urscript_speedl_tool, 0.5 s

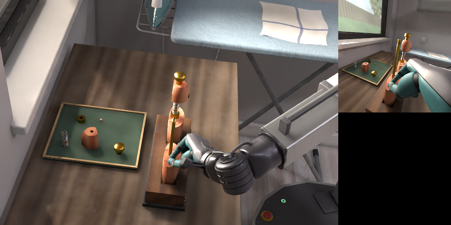R 91 914 790, -52 83 19, 5 -19 98, 0, tips 20 45 120, 16 60 122, 6 36 87, -9 31 79, -18 32 71. Base. Camera 1053, 6 69 72, 100 -9 0

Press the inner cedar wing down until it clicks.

speedl(in_tool([-0.003, -0.002, 0.010, 0.00, -0.01, 0.00]), a=5)
rq_move(255)
set_thumb([0.000, 0.005, 0.000])
set_index([0.001, -0.001, 0.000])
set_middle([0.000, 0.000, 0.000])
set_ring([0.000, 0.000, 0.000])
set_little([0.000, 0.000, 0.000])
set_base([0.000, 0.000, 0.000])
